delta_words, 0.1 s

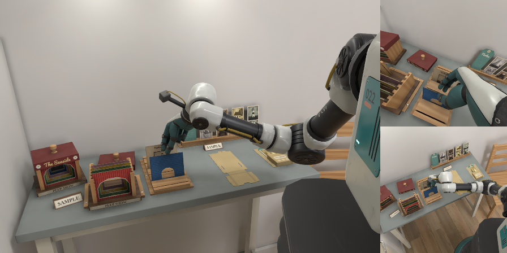R -80 412 824, -34 92 -20, -30 9 95, 8, tips 15 35 124, 24 58 125, 7 59 125, -10 41 66, -21 40 59. Base. Camera 526, -1 38 93, 100 2 0

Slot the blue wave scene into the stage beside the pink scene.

R down 18 near 4 tipaway 0 close 1t500500500i500500500m500500500r500499500l500499501 B500500500
